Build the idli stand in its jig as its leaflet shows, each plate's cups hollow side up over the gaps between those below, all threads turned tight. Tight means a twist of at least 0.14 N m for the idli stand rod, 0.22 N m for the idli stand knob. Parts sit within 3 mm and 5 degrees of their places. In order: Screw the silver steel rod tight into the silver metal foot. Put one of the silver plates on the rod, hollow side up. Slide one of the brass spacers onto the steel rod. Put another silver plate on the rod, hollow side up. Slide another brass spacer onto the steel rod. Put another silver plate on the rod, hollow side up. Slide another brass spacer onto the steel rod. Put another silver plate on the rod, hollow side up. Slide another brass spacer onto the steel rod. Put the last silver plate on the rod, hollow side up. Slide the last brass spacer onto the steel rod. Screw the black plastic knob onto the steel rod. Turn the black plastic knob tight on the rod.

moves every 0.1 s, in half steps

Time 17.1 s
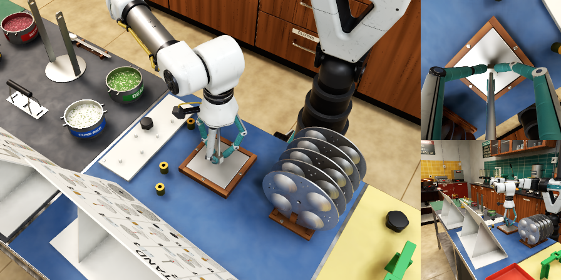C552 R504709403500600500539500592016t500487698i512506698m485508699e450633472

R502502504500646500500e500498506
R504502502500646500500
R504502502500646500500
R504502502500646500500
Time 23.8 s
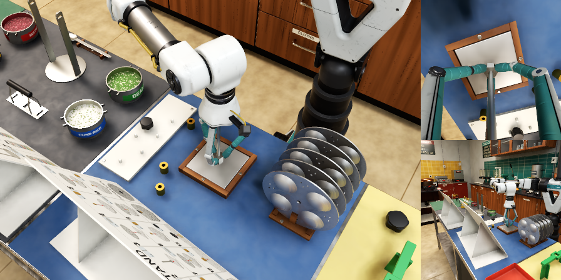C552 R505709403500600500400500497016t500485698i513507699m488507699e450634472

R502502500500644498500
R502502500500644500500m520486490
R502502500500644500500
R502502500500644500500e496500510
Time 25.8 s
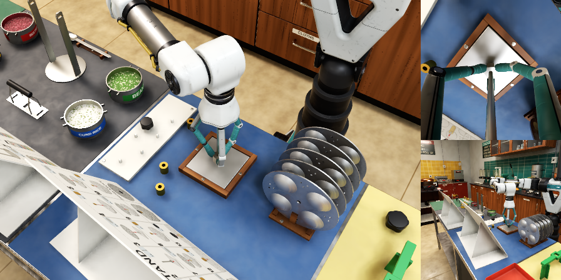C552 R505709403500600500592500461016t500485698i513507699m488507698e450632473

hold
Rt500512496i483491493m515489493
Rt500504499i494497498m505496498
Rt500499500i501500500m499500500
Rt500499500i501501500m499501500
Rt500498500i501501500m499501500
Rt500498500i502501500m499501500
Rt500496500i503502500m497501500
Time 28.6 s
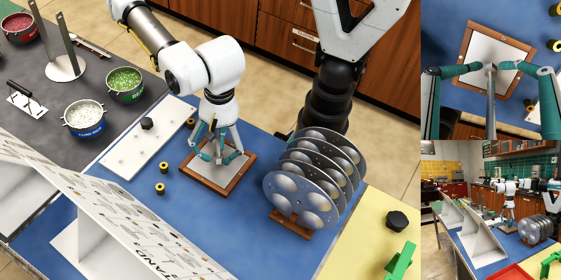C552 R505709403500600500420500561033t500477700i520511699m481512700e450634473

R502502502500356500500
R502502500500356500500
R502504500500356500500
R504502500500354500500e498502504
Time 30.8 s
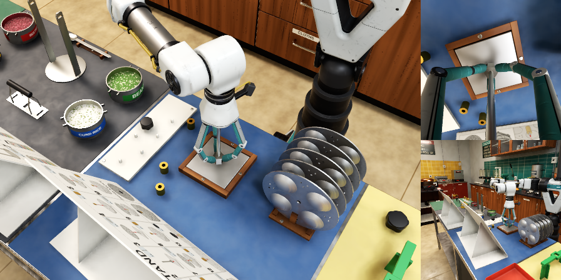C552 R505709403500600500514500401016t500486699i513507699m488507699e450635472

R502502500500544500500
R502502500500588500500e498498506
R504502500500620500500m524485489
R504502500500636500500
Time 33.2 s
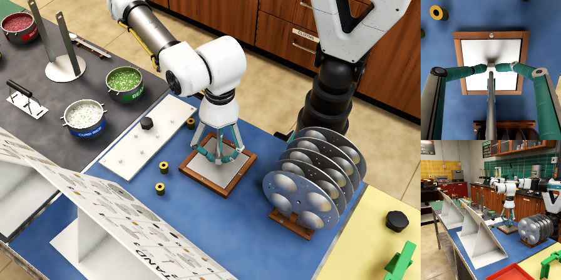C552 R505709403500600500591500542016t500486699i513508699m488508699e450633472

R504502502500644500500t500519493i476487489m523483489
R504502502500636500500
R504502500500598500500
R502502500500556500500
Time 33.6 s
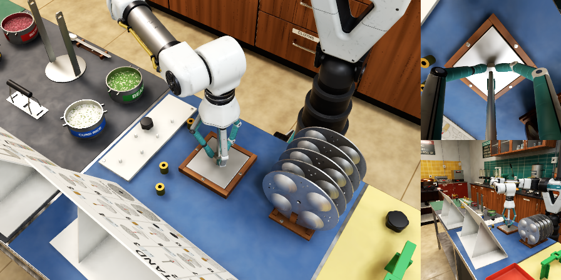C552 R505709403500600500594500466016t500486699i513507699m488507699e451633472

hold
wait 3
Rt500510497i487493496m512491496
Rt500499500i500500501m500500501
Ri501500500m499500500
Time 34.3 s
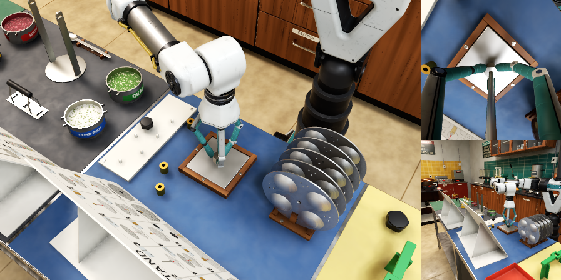C552 R505709403500600500592500460020t500484699i514508700m487508700e451633472

Rt500499499i501501499m499501499
Rt500499500i501501499m499501499
Rt500498500i502501500m498501500
R504502502t500494500i505503500m494503500
Ri504502500
hold
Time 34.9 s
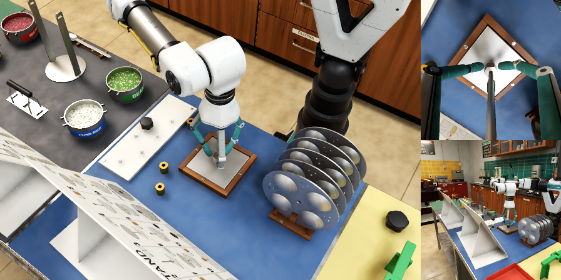C552 R505709403500600500592500460031t500478699i519511699m481511699e451633472

Rm499500500
R502502502500474500500
R502502502500432500500e500498504
R502502502500392500500
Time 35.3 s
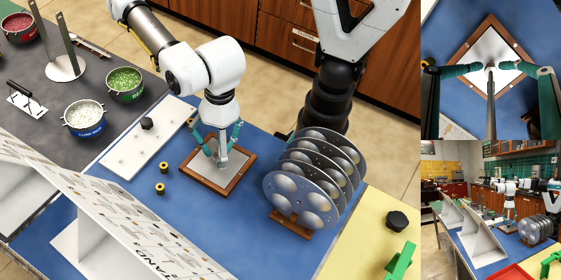C552 R505709403500600500596500472033t500477699i520511699m480512699e451633472

R502502502500370500500
R502502500500360500500
R502502500500356502500e496504508
R502502500500356502500
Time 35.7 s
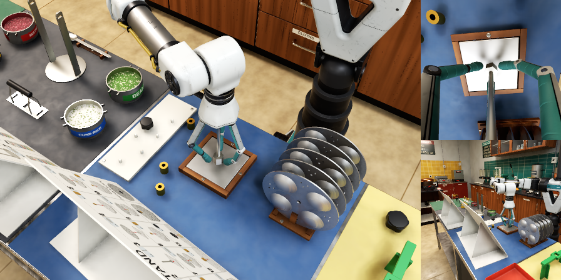C552 R505709403500600500593500536033t500477699i520511699m480512699e450633472

R504502502500356500500
R504502502500356500500
R502502502500356500500e500504504
R502504502500354500500
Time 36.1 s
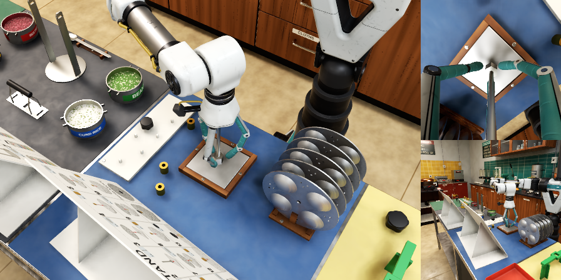C552 R505709403500600500529500596033t500477699i520511699m480512699e450633472

R502502502500354500500
R502504502500354500500e498504506
R502502502500356500500
R502502502500356500500
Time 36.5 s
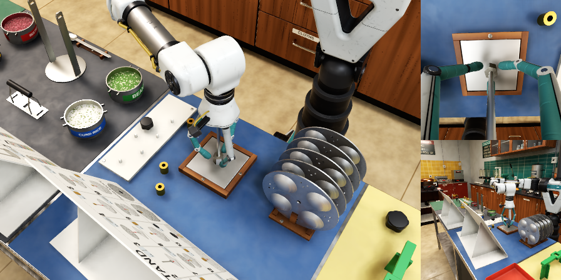C552 R505709403500600500451500587033t500477699i520511699m480512699e450633472

R502502502500356500500
R502504502500356500500e500504504
R502502502500356500500
R504502500500356500500
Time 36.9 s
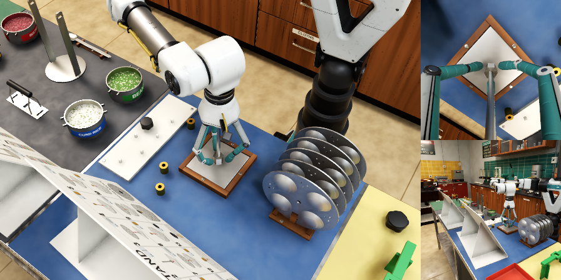C552 R505709403500600500403500525033t500477699i520511699m480512699e450634472

R504504502500354500500
R502502500500354500500e500504502
R502502502500354500500
R502502500500356500500
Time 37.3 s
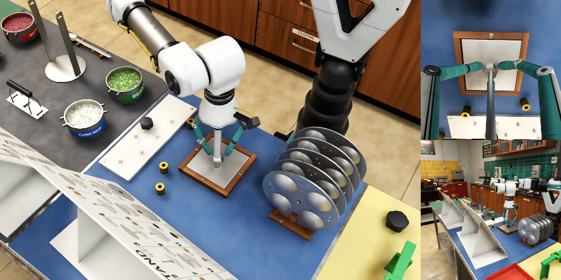C552 R505709403500600500416500446033t500477699i520511699m480512699e450634472

R502502500500356500500
R502502500500356500500e500502502
R502502502500356500500
R502502502500380500500
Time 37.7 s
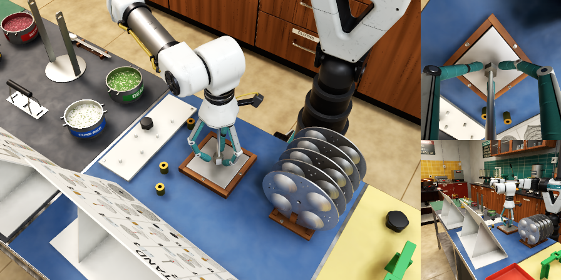C552 R505709403500600500480500402033t500477699i520511699m480512699e450634472

R502502502500422500500
hold
hold
Rt500504500i496498500m505497500
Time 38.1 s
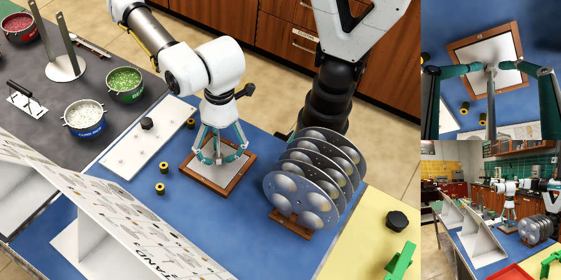C552 R505709403500600500513500401033t500477699i520511699m480512699e450635472

Rt500510500i491495500m509494500
Rt500511500i490495500m510494500
Rt500502500i496498499m504498499
Rt500507497i488493495m512493495
R504504500t500515493i480488490m521488490
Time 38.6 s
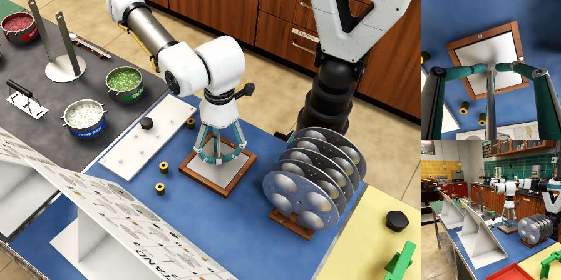C552 R505709403500600500514500401018t500485699i513508699m487507700e450635472

R504502500500524500500t500517493i477487489m523487489
R504502500500566500500
R502502500500606500500i478488490e498498506
R504502502500630500500
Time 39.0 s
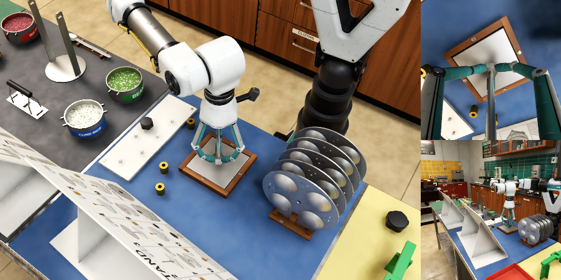C552 R505709403500600500485500401016t500485698i513507699m488507699e450635472

R504502502500638500500
R504502500500642500500
R502502500500642500500e498500506
R504502500500644500500
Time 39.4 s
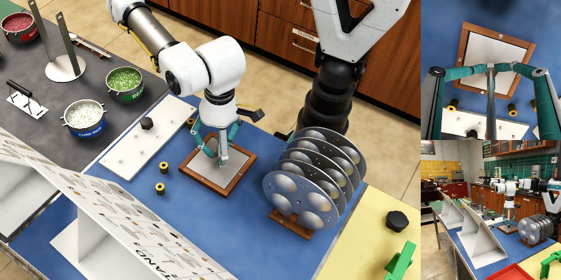C552 R505709403500600500420500441016t500486698i513507699m488507699e450634472

R502502500500644500500
R502502500500644500500
R502502500500644500500e500498504
R502502500500644500500m521486490
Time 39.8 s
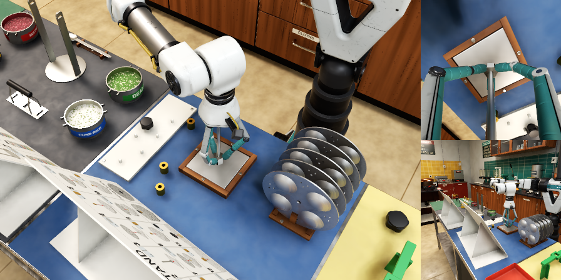C552 R505709403500600500402500517016t500486698i513507699m488507699e450634472

R502502500500644500500
R502502500500644500500
R502502500500644500500e498500506
R502502500500644500500
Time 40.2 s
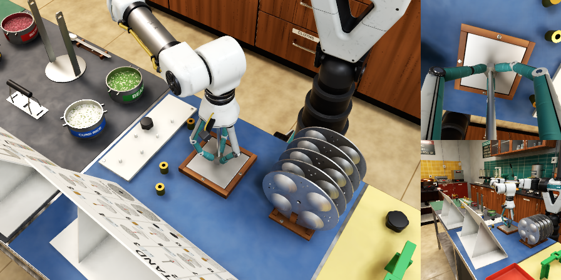C552 R505710403500600500445500583016t500486698i513507699m488507699e450634472

R502502500500644500500
R502502500500642500500
R502502500500642500500e496498510
R502502500500644500500
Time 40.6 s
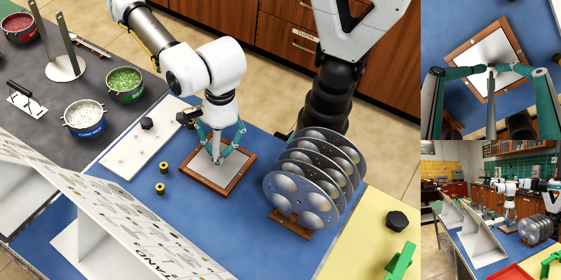C552 R505710403500600500512500599016t500486698i513507699m488507699e451634472

R502502502500644500500
R502502502500644500500
R502502502500644500500e498500506
R502502502500644500500
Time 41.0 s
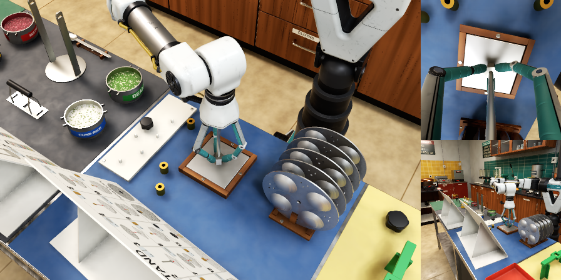C552 R505710403500600500586500551016t500486698i513507699m488507699e451633472

R502502500500644500500
R502502500500644500500t500515495i477489490m521485490
R502502502500620500500e498498508
R502502502500576500500
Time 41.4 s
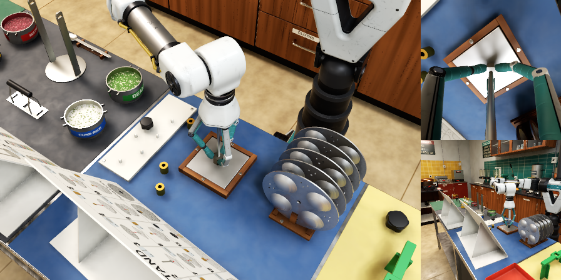C552 R505710403500600500599500483016t500486698i513507699m488507699e451633472

hold
hold
hold
hold
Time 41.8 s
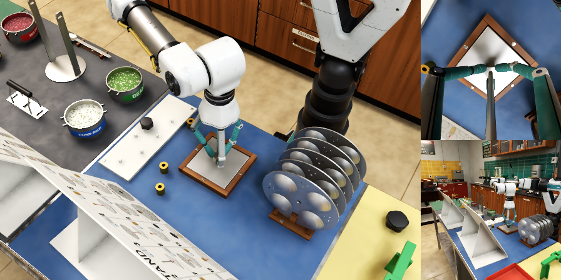C552 R505710403500600500592500461016t500485698i512507699m487507699e451632472

Rt500512496i483491493m517489493
Rt500504499i494497498m506496498
Rt500499500i501500500m499500500
Rt500499500i501501500m499500500
Rt500498500i501501500m499501500
Rt500498500i501501500m498501500
Rt500496500i504502500m495503500
Ri504502500
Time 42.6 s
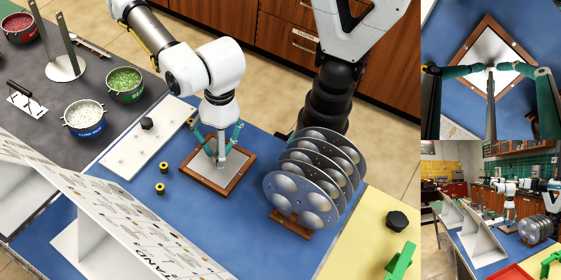C552 R505710403500600500592500461027t500480699i517510699m482510700e451632472

Rt500497501i504502500
Rt500498501m499501500
R502502500500492500500
R504502500500456500500
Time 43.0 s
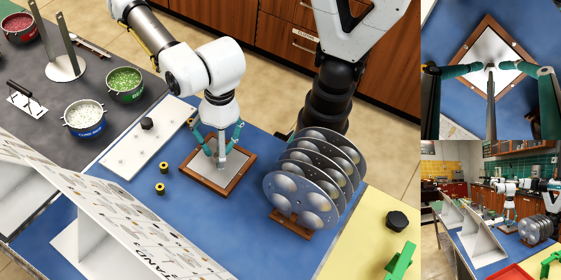C552 R505710403500600500593500463032t500478700i520511699m480511700e451632472

R504502500500412500500
R502502502498380500500
R502502502498364500500e498504508
R502502502500358500500
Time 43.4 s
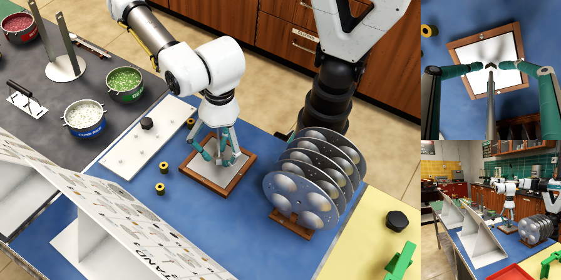C552 R505710403500600500599500516033t500478700i520511699m480511700e450633473

R502502502500356502500
R502502500500356502500
R502502502500356500500e500504504
R504502502500356500500
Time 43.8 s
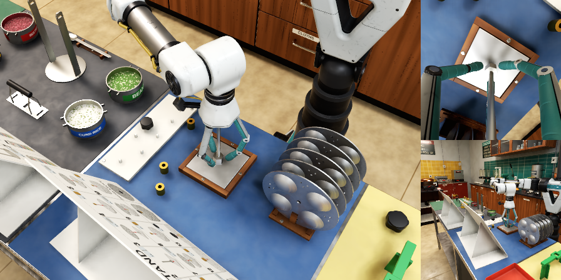C552 R505709403500600500548500588033t500478700i520511699m480511700e450633472

R504502502500356500500
R502504502500356500500
R502504502500356500500e498504506
R502502502500356500500
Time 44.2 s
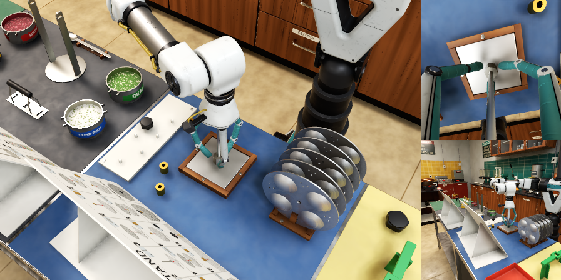C552 R505710403500600500470500595033t500478700i520511699m480511700e450634472

R502502500500356500500
R502502502500356500500
R502502502500356500500e498504506
R502502502500356500500
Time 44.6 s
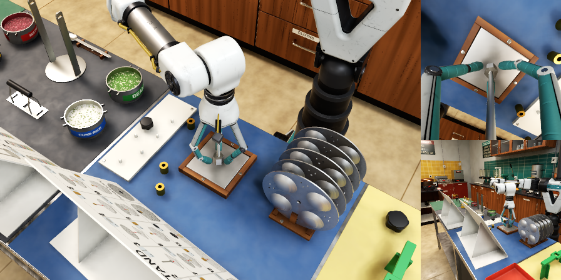C552 R505710403500600500410500545033t500478700i520511699m480511700e450634472

R502502500500356500500
R502502502500356500500
R502502502500356500500e500502504
R502502502500356500500
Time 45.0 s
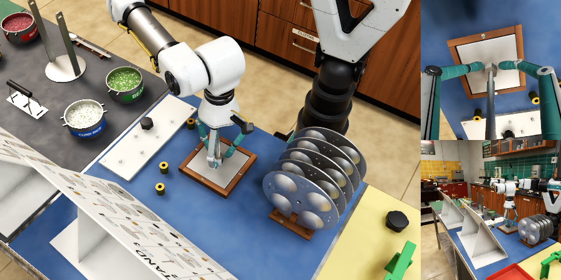C552 R505710403500600500406500466033t500478700i520511699m480511700e450634472

R504502500500356500500
R504504500500356500500
R502502500500356500500e500502502
R502502500500356500500
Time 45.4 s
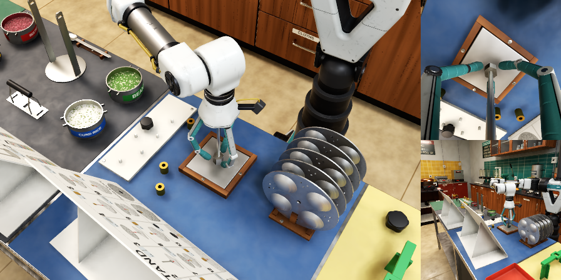C552 R505710403500600500459500409033t500478700i520511699m480511700e450635472

R502502502500362500500
R502502502500400500500
R502502502500444500500
R502502500500476502500
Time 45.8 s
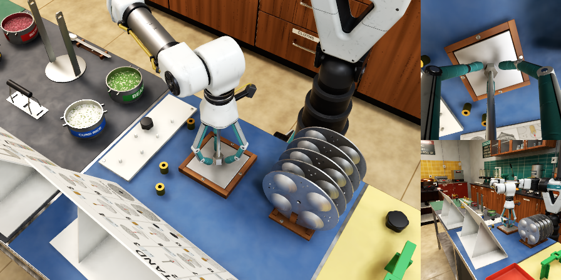C552 R505710403500600500510500400033t500478700i520511699m480511700e450635472

Rt500503500i498499500m503499500
Rt500509500i493496500m507496500
Rt500511500i490495500m510494500
Rt500504499i496498499m505497499
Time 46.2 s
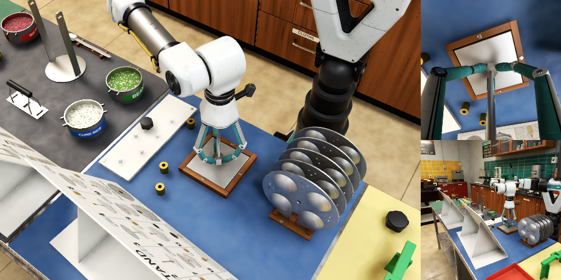C552 R505709403500600500512500401019t500484700i514508700m487508700e450635472

Rt500513494i485491493m516491492
Rt500525489i470483485m530482484
R504502502500506500500t500532485i462478479m538478478
R504502500500544500500
R504502500500586500500i463478479e498498506
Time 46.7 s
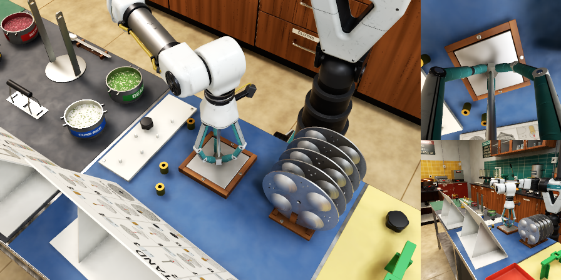C552 R505710403500600500510500400015t500486698i513507698m488508698e450635472

R504502500500618500500t500530487m537477478
R504502500500632500500
R504502500500638500500
R502502500500640500500e498500508
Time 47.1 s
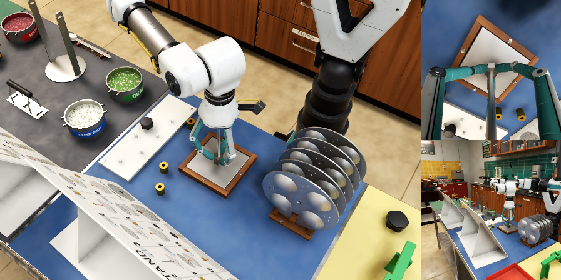C552 R505710403500600500441500420015t500487698i513507698m489508698e450635472

R502502500500640500500
R502502500500642500500
R502502500500642500500
R502502500500642500500e498500506
